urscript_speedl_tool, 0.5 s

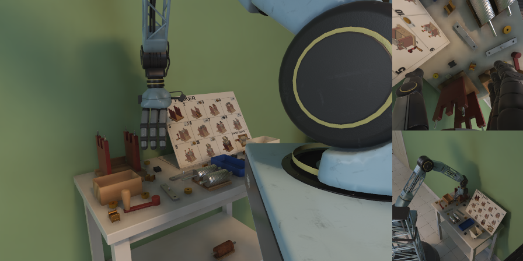R -140 215 887, 0 100 0, -7 0 -100, 152, tips 0 -92 176, 30 90 178, 0 90 178, -30 90 178. Base. Camera 1155, -1 22 98, 100 4 0

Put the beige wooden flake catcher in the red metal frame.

speedl(in_tool([0.025, -0.021, -0.001, 0.00, 0.00, 0.00]), a=5)
rq_move(0)
set_thumb([0.000, -0.002, 0.000])
set_index([0.000, 0.000, 0.000])
set_middle([0.000, 0.000, 0.000])
set_ring([0.000, 0.000, 0.000])
set_base([0.000, 0.000, 0.000])
